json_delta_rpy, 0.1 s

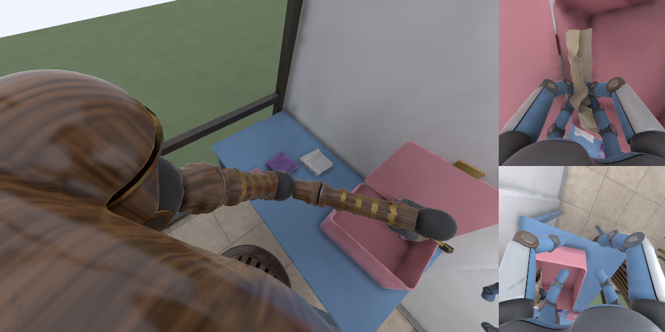R 397 -580 1069, 0 0 -100, -71 71 0, 90, tips 0 -55 179, 54 0 179, 0 54 179, -54 0 179. L 595 -327 971, 48 -14 -86, -79 -50 -36, 14, tips 0 18 176, 17 -3 176, 3 -16 176, -18 4 176. Base. Head 35 58. Camera 91 34 1686, 43 31 -85, 57 -82 0

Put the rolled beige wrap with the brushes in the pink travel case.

{"left": {"position": {"x": 2.1, "y": -0.5, "z": -11.2}, "rotation": {"roll": 0.1, "pitch": 0.1, "yaw": -0.2}, "grip": 0.00}}
